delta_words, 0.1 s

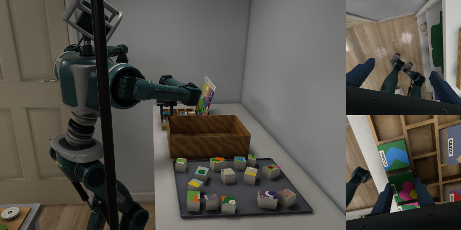R -29 578 1494, 0 100 0, 100 0 7, 41. L -291 439 1650, 0 100 -1, 94 0 -35, 110. Base. Camera 630, 0 35 94, 100 -1 0

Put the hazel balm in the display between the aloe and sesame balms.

R down 2 close 2 L right 0 B500500500
